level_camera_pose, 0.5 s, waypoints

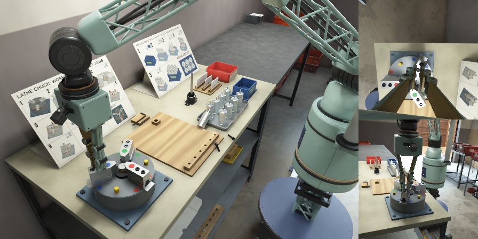R -235 546 545, 0 100 0, -75 0 66, 10. Base. Camera 701, 0 58 81, 100 -1 0
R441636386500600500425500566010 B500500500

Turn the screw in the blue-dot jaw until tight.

R441636386500600500498500600000
